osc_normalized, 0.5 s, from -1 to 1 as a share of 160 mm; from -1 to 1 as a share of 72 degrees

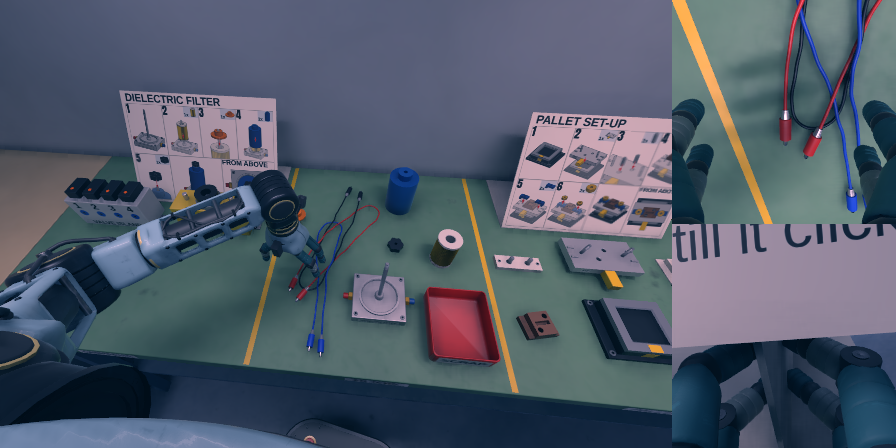R 104 -748 308, 7 -100 -2, -85 -5 -52, 0, tips 18 -9 130, 19 4 130, -19 7 131, -19 -5 131. L 445 212 79, 8 -1 -100, -7 -100 0, 108, tips 19 62 131, 19 -62 131, -19 -62 131, -19 62 131. Base. Camera 124 19 664, 59 17 -79, 28 -96 0

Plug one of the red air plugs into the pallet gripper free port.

[0.000, 0.000, 0.000, 0.000, 0.000, 0.000, 1.00, 0.000, 0.000, 0.000, 0.000, 0.000, 0.000, 0.000, 0.000, 0.000, 0.000, 0.000, 0.000, 0.123, -0.006, -0.186, 0.010, -0.002, 0.012, -0.18, 0.000, -0.106, -0.051, 0.000, 0.100, -0.038, 0.000, 0.100, -0.038, 0.000, -0.100, -0.038, 0.000, 0.000, 0.000]
